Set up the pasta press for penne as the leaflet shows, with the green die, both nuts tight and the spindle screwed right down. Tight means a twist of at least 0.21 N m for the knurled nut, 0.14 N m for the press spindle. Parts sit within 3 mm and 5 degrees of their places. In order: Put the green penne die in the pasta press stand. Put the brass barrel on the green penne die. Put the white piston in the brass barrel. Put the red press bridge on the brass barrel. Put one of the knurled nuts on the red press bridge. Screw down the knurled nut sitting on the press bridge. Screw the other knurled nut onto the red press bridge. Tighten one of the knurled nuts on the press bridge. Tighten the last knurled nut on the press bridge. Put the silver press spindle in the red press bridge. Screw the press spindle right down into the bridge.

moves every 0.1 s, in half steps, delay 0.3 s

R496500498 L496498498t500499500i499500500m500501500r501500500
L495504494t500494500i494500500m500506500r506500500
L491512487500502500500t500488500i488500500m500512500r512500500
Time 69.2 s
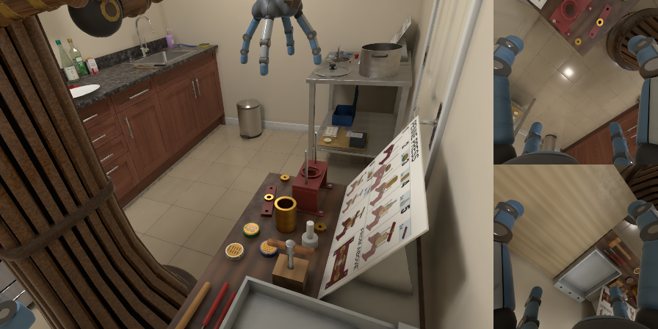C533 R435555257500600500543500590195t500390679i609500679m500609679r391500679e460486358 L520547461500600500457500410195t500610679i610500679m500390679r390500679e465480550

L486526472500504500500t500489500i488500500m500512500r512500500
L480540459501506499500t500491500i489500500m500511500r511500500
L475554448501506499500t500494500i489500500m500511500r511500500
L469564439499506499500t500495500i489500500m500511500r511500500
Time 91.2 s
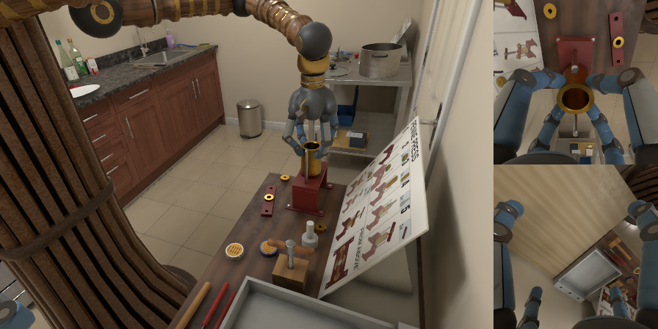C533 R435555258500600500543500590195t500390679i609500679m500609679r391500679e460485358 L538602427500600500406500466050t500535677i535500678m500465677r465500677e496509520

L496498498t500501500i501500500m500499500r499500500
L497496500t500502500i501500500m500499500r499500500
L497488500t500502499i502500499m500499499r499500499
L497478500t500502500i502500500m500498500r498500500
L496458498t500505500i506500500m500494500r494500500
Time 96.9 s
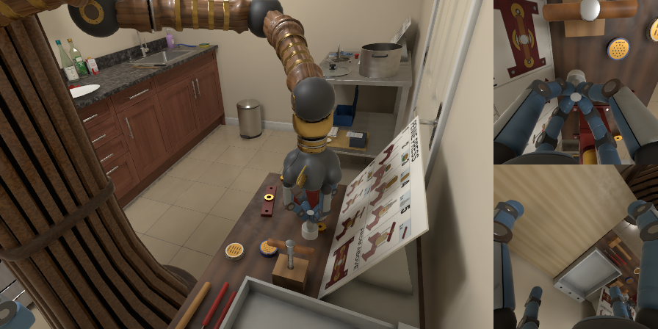C533 R435555257500600500543500590195t500390679i609500679m500609679r391500679e460485358 L529617379500600500406500465012t500516679i516500679m500484679r483500678e511520478

L503398524t500488493i483500490m501518489r515500492
L504402537i482500490m501519489
L508412554
L512426570i483500490m501518489
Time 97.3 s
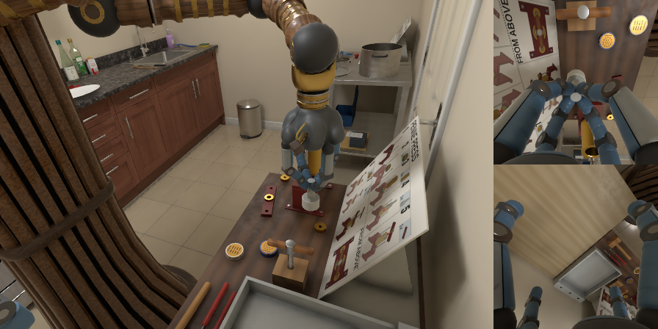C533 R435555257500600500543500590195t500390679i609500679m500609679r391500679e460485358 L529596380501600500406501465012t500516679i516500679m500484679r483500678e511508482

L515442583
L516458593
L517472597
L517484597
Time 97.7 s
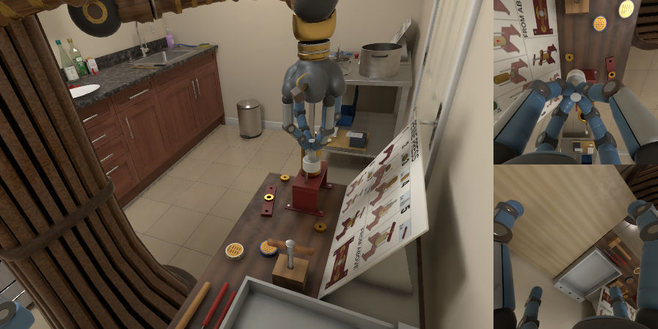C533 R435555257500600500543500590195t500390679i609500679m500609679r391500679e460485358 L532576394501600500406500465012t500516679i515500679m500484679r484500678e508496494

L516500590e470512562
L514514579t500490494i485500491m501516491r512500493
L509528551t500491495i487500493m501514492r510500495
L501536526i488500493m501513493r509500495
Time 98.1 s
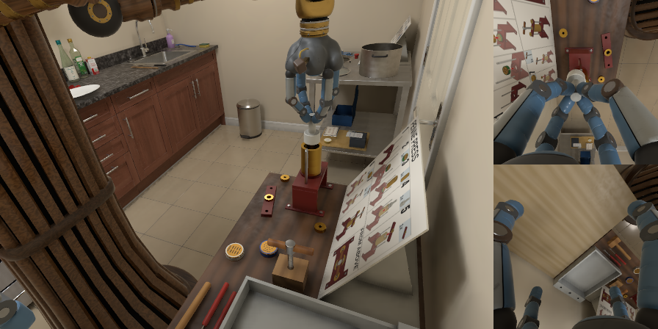C533 R435555258500600500543500590195t500390679i609500679m500609679r391500679e460485358 L536571416500600500406500465012t500515679i515500679m500484679r484500678e500492512

L500528508t500490494i486500492m501516491r512500494
L499512501t500491495i487500493m501514492r510500495
L496502498
hold
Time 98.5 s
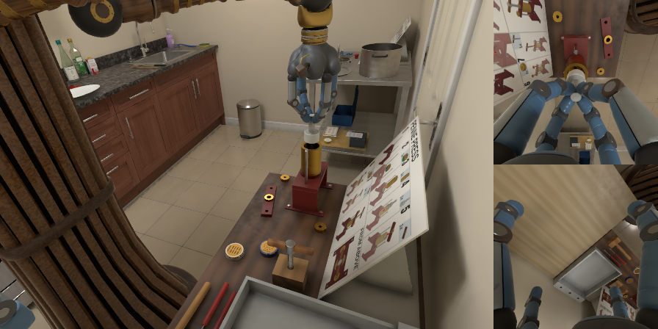C533 R435555258500600500543500590195t500390679i609500679m500609679r391500679e460485358 L538578426500600500406500465012t500516679i516500679m500484679r483500678e495497521

hold
hold
L497500500
L496502498
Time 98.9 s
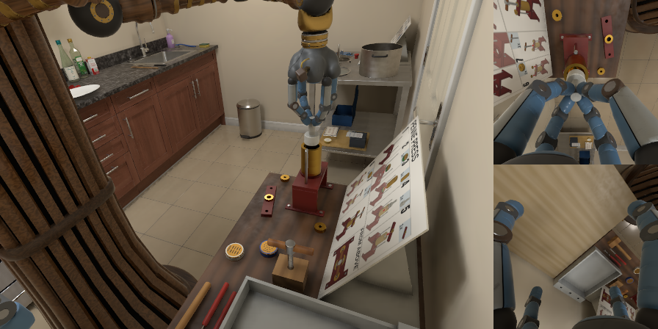C533 R435555257500600500543500590195t500390679i609500679m500609679r391500679e460485358 L538579426500600500406500465012t500516679i516500679m500484679r483500678e495498521

L496504498
L497506497
L499514499
L497524500
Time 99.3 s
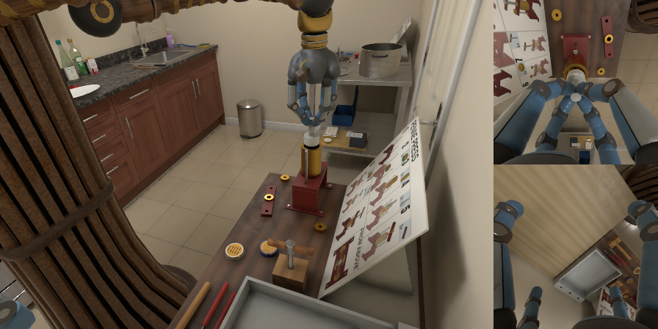C533 R435555257500600500543500590195t500390679i609500679m500609679r391500679e460485358 L538579427500600500406500465012t500516679i516500679m500484679r483500678e495498521

L497534500
L496540498
L496540498
L497536500m501515492
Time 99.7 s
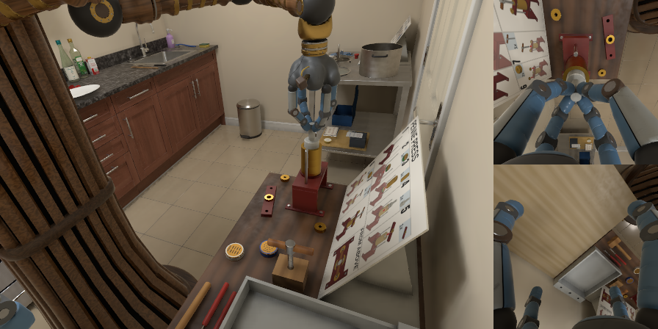C533 R435555257500600500543500590195t500390679i609500679m500609679r391500679e460485358 L538584427500600500406500465012t500516679i516500679m500484679r483500678e495500521

L497526500t500490494i486500492m501516491r511500494
L497518500t500490495i487500493m501515492
L496512498r510500495
L496506498
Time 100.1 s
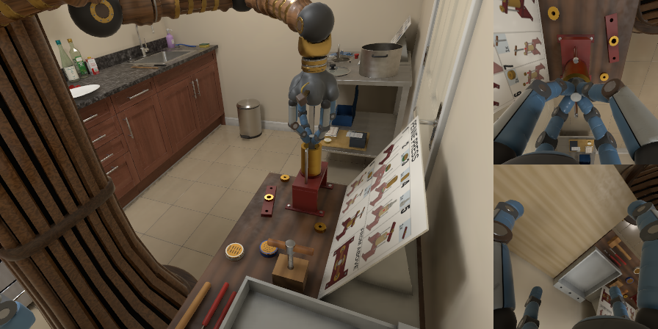C533 R435555257500600500543500590195t500390679i609500679m500609679r391500679e460485358 L538592426500600500406500465012t500516679i516500679m500484679r483500678e496505520

hold
L497498500
Lt500491495m501514492
Lr509500495
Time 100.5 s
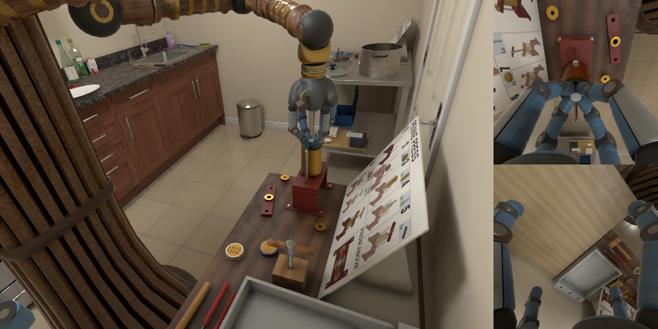C533 R435555257500600500543500590195t500390679i609500679m500609679r391500679e460485358 L538596426500600500406500465012t500516679i516500679m500484679r483500678e496507520

Lt500493496i491500495m501511494r507500496
Lt500498499i497500498m500504498r502500499
L497496500t500501500i501500500m500499500r499500500
L497494500t500501500i501500500m500499500r499500500
L497492500t500502500i502500500m500498500r498500500
L496486498t500502500m500498500r498500500
L495478497t500506500i506500500m500494500r495500500
L487462498t500510500i511500500m500490500r489500500
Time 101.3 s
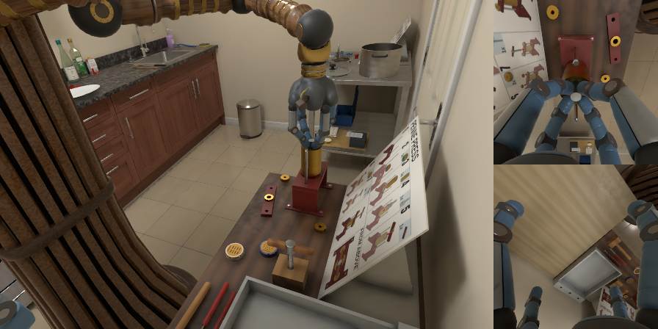C533 R435555257500600500543500590195t500390679i609500679m500609679r391500679e460485358 L538595427500600500406500465016t500518679i518500679m500482680r482500679e496507520

L475452499t500514500i515500500m500485500r484500500
L444466497t500517500i518500500m500483500r482500501
L415488493500502500500t500514500i515500500m500485500r485500501
L405508493500516500500r491500500e491512516
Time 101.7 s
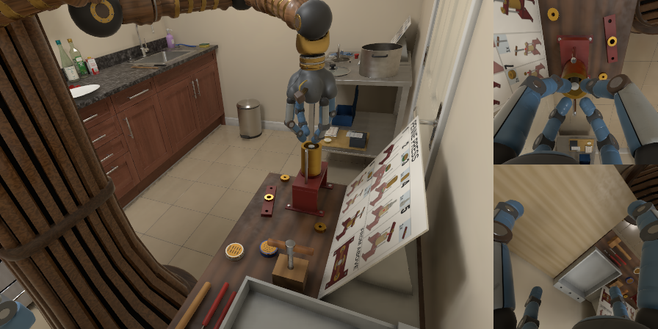C533 R435555257500600500543500590195t500390679i609500679m500609679r391500679e460485358 L536589426500600500406500465031t500526679i525500679m500475679r475500678e496504521

L405524493500534500500
L414542494501550501500
L428556495500560503500
L453572496499566501500
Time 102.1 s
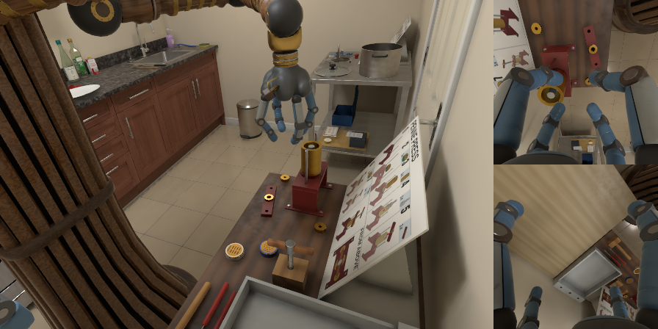C533 R435554257500600500543500590195t500390679i609500679m500609679r391500679e460485358 L519588425501600500404501474063t500542679i541500679m500459679r458500679e493501525

L475586499500566500500
L489592499501566501500e509544484
L496592498500566500500e508544485
L496586498500566500500e510536481
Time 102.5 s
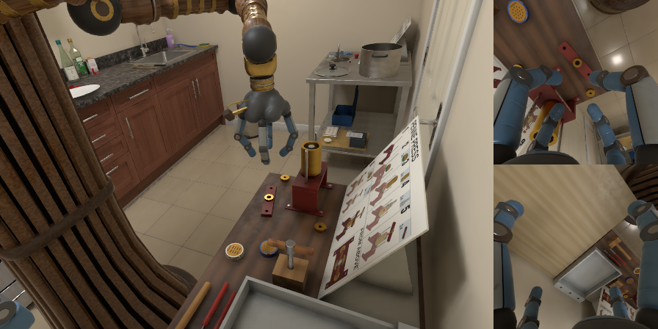C533 R435555257500600500543500590195t500390679i609500679m500609679r391500679e460485358 L506603424501600499402501521064t500542679i542500679m500458679r457500679e492507525

L497576500500564500500
L497562500499554499500
L497548500499540499500
L497528500500522500500
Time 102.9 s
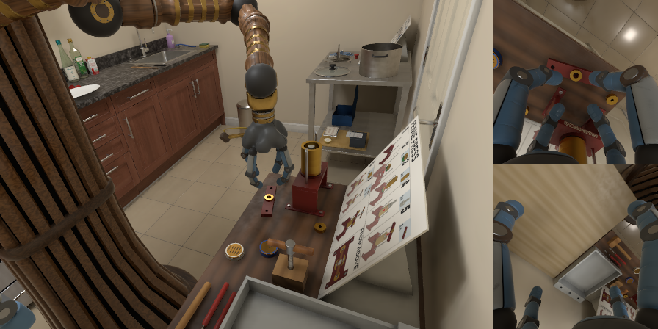C533 R435555258500600500543500590195t500390679i609500679m500609679r391500679e460485358 L505623424500600500425500566064t500542679i542500679m500458679r457500679e494516522

L497514500
hold
hold
hold
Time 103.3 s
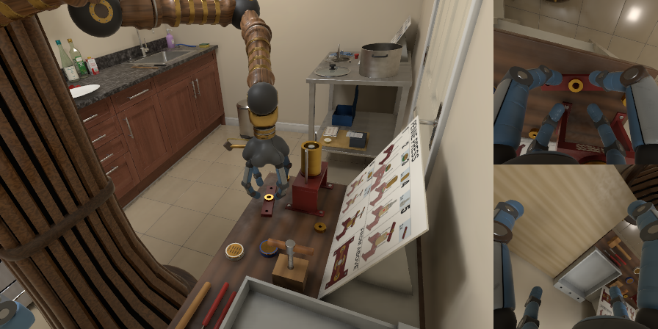C533 R435555257500600500543500590195t500390679i609500679m500609679r391500679e460485358 L505633424499600500444500583064t500542679i542500679m500458679r457500679e496518519

L499506499
L497514500
L496524498
L496530498
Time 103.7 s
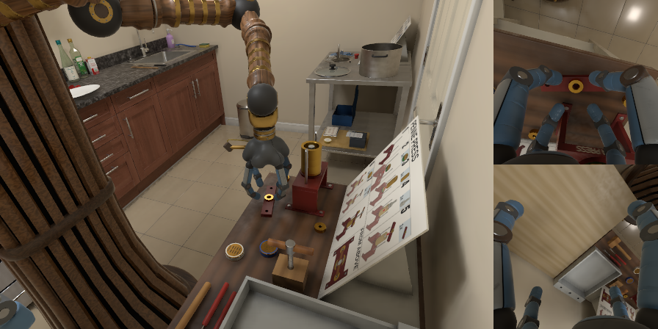C533 R435555257500600500543500590195t500390679i609500679m500609679r391500679e460485358 L505633424500600500444500583064t500542679i542500679m500458679r457500679e496519519

L497526500e499526493
L499518501500498497500
L497512500
L497508500
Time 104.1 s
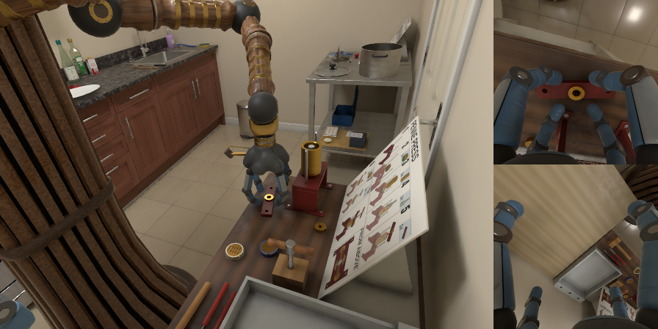C533 R435555257500600500543500590195t500390679i609500679m500609679r391500679e460485358 L505639424499600500444500583064t500542679i542500679m500458679r457500679e496522518

hold
hold
L497502500t500497500i497500500m500504500r502500500
Lt500491500i492500500m500509500r508500500
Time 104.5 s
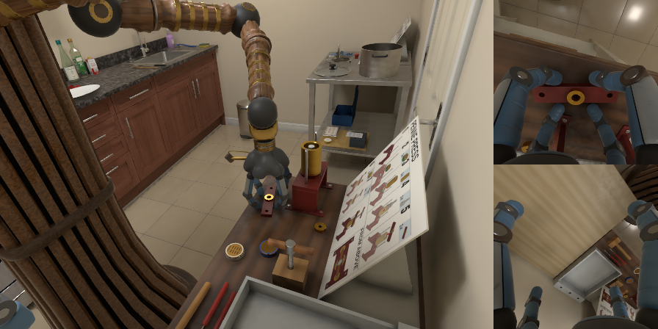C533 R435555258500600500543500590195t500390679i609500679m500609679r391500679e460485358 L505642424500600500443500582064t500542679i542500679m500458679r457500679e496525517

L496504498t500488500i488500500m500512500r512500500
L496506498500500500500t500494500i495500500m500506500r511500500
L497508500t500495500i495500500m501501500r501500500
Lt500496498i495500498m501506497r504501498
Lt500491496i488500495m501514494r511501495
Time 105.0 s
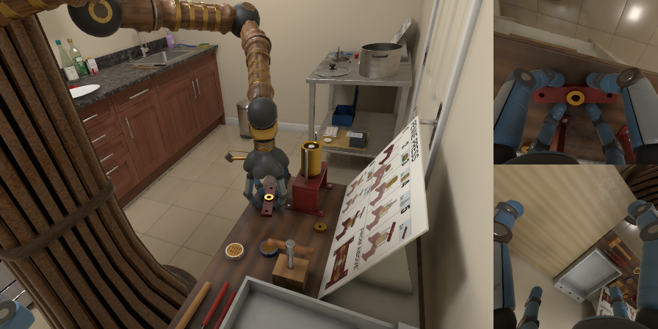C533 R435555258500600500543500590195t500390679i609500679m500609679r391500679e460485358 L505642424500600500443500582050t500535679i536500679m499464679r463500679e496525517

Lt500487493i482500491m501521490r519502491
L497502500t500487494i483499492m501521491r519502491
L499496499i485497493m502518492
L499484499i486495493m504516493r517504492
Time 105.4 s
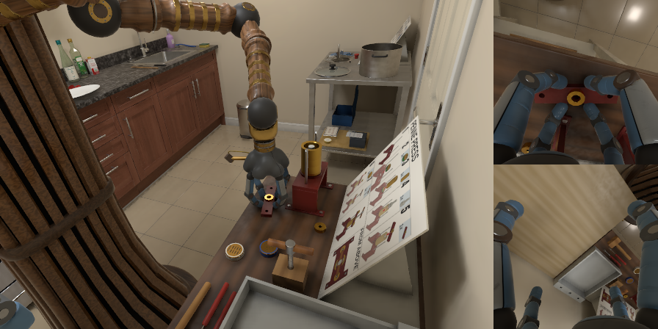C533 R435555257500600500543500590195t500390679i609500679m500609679r391500679e460485358 L505642424500600500443500582045t500532678i531501678m499467678r466499678e496525517

L499470499r516506493
L496456498
L494446500i486493494m505515494r516507493e500474508
L497444500
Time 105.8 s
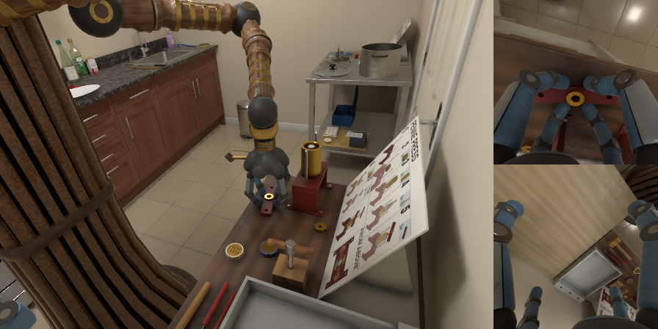C533 R435555257499600500543500590195t500390679i609500679m500609679r391500679e460485358 L505641424500600500443500582041t500530678i530503677m497470677r468497677e496525517

L499446499
L499448499i485493493m506516493r516508493
L496448498501498501500
L499446499500482500500i485492493r517509492
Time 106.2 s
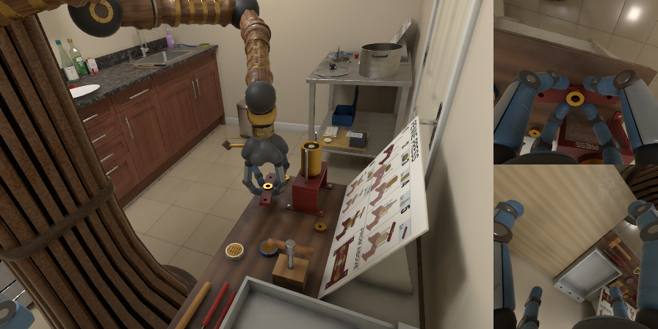C533 R435555258500600500543500590195t500390679i609500679m500609679r391500679e460485358 L505630424500600500443501582041t500530678i530502677m497470678r468497678e496518519

L499446499500462500500e494492511
L497448500500444500500m507516493r517510492e492500512
L499450499500432500500
L501448499500428500500
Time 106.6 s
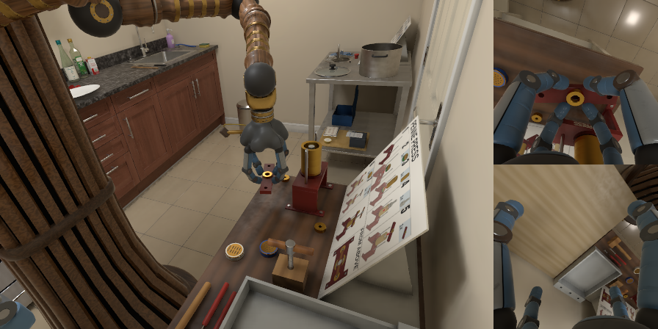C533 R435555257500600500543500590195t500390679i609500679m500609679r391500679e460485358 L505620424500600500439500579041t500530678i530502677m497470678r468497678e495511521

L503448500500428500500i486491493m508516493r517511492
L504450499500428500500
L504450499500428500500
L508448500500428500500e499496499
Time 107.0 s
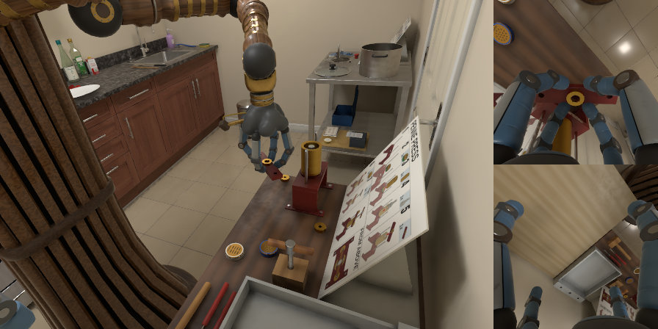C533 R435555258500600500543500590195t500390679i609500679m500609679r391500679e460485358 L506608424500600500406500534041t500531678i530502678m497470678r468498678e493510524

L513450499500426500500i486490493m509515493r517512492
L517454501500426500500
L523456501500428500500
L527458500500428500500i486489493m510515492
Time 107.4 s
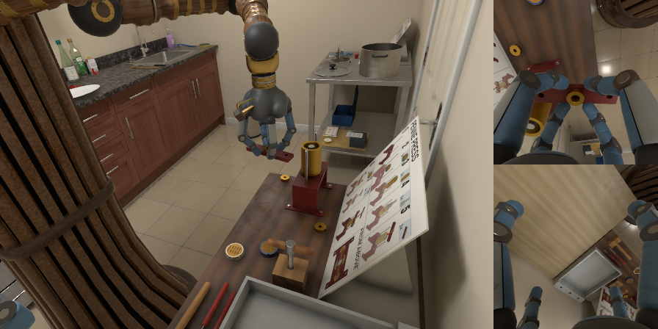C533 R435554257500600500543500590195t500390679i609500679m500609679r391500679e460485358 L508597424500600500402500478041t500531678i530502678m497470678r468498678e492507526

L533464500500426500500
L538474501500426500500
L542482502501428499500e509506486
L545490502501428499500e509510486
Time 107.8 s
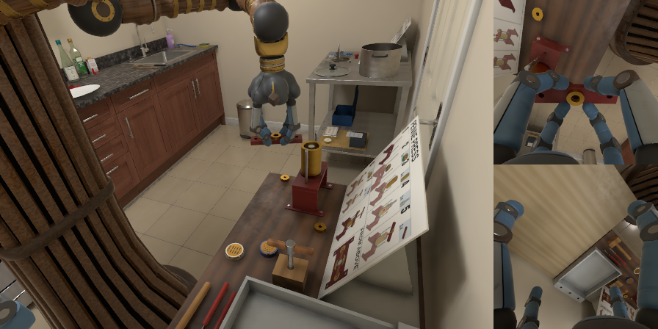C533 R435555257500600500543500590195t500390679i609500679m500609679r391500679e460485358 L514589425500600500430500429041t500531678i530502678m497470678r468498678e492505526

L547494501500428500500t499488495i486488493m511515493
L545496502499428499500
L544498501500430497500
L541502501501440499500t499488494m512516492
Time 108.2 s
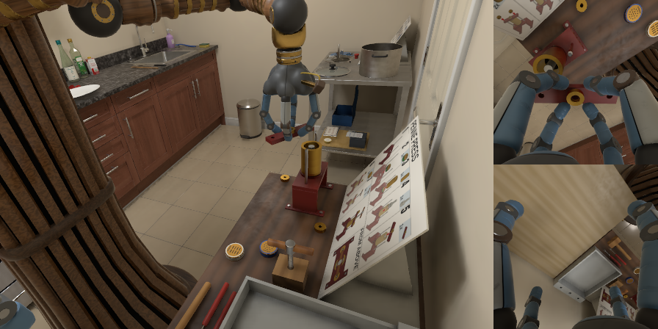C533 R435555257500600500543500590195t500390679i609500679m500609679r391500679e460485358 L525586426499600500480500402041t500531678i530502678m497470678r468498678e493505525

L535504501501454499500
L525506501500476497500
L514508501
L503506500500500500500
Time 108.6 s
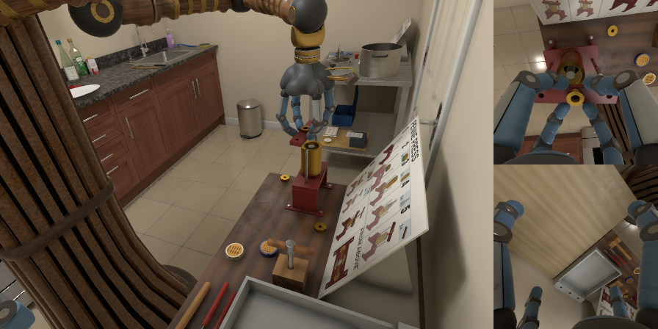C533 R435555257500600500543500590195t500390679i609500679m500609679r391500679e460485358 L535587426499600500529500404041t500531678i530501678m497470678r468498678e495506522

L497500500
L496498498
L496496498500500497500
hold
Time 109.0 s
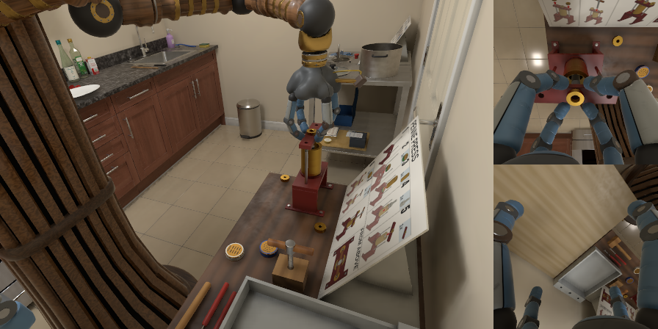C533 R435555258500600500543500590195t500390679i609500679m500609679r391500679e460485358 L538589427499600500535500406041t500530678i530501678m497470678r468498678e495507521

hold
hold
hold
L499496499
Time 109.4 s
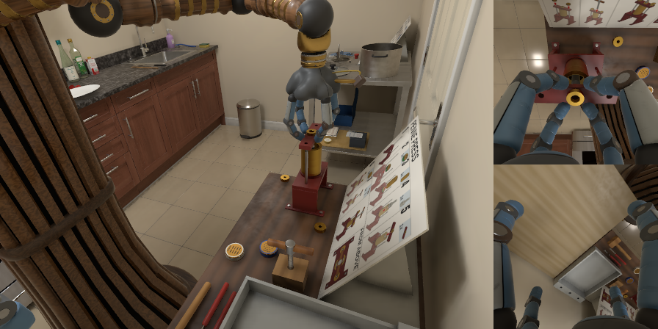C533 R435555257500600500543500590195t500390679i609500679m500609679r391500679e460485358 L538590427500600500535500406041t500530678i530501678m497470678r468498678e495507521

hold
L496498498
L496502498
L496502498
L496500498t499488494m513516492
L497500500t499488494
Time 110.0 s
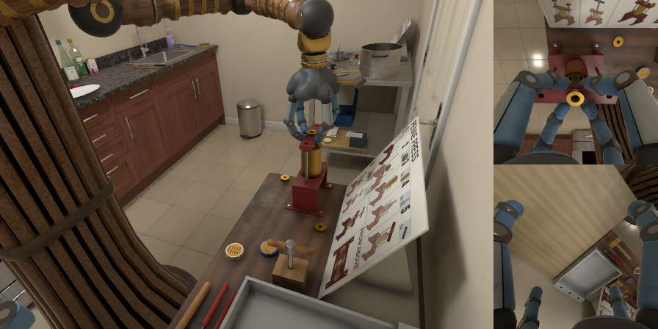C533 R435555257500600500543500590195t500390679i609500679m500609679r391500679e460485358 L538590426500600500535500406041t500530678i530501678m497470678r468498678e495507521

L497502500t499488494
Lt499488494
Lt499488494
Lt499488494
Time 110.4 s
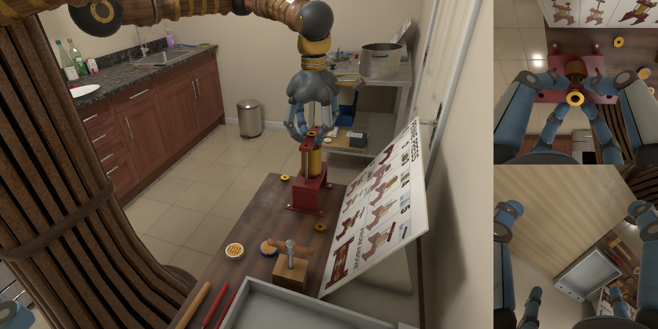C533 R435555257500600500543500590195t500390679i609500679m500609679r391500679e460485358 L538592427500600500535500406041t500530678i530501678m497470678r468498678e495508521

Lt499488494
Lt499488494
L496498498t499488494
L496502498t498488494
L497508497t498488494
L497510500t498488494
L497508500t498488494i485489492
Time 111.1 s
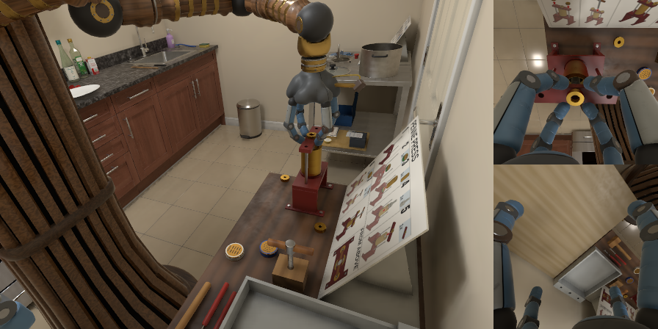C533 R435555257500600500543500590195t500390679i609500679m500609679r391500679e460485358 L538592426500600500535500406041t500530678i530501678m497470678r468498678e495508521

L497506500500502500500t498488494
L496504498t498488494
L496500498500500500500t498488495
Lt498488495
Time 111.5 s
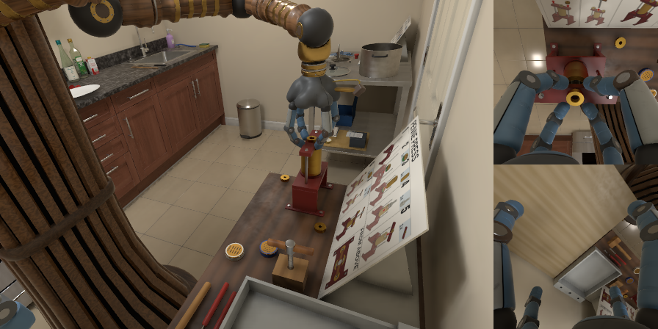C533 R435555257500600500543500590195t500390679i609500679m500609679r391500679e460485358 L538595426500600500535500406041t500530678i530501678m498469678r468498678e495510521

L497498500t498488494
Lt498488494
Lt498488494
L497500500t499491496i489496495m504512495r512504495
Lt500497499i496497499m503504499r504503499
L496498498t500501500i501500500m500499500r499500500
L496498498t500501500i502499500
L496496498500504500500t500502500i502499500m501498500r498501500
L496488498500520500500t500502500i503499500m501497500r498501500
L496476498500538500500t500506500i506499500m502493500r494502500
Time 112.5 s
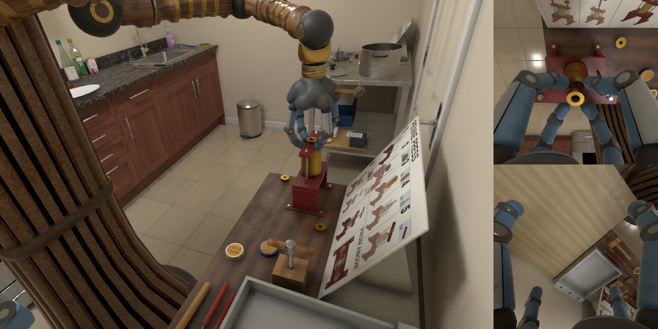C533 R435555257500600500543500590195t500390679i609500679m500609679r391500679e460485358 L538596426500600500535500406042t500531678i530502678m497469678r468497678e496510521

L497454500500556500500t500508499i508499500m503491500r493501500e501482499
L497434500500570500500i507499501r494502501
L497414500500576500500t500504500m502496501
L497400497500576500500t500501501
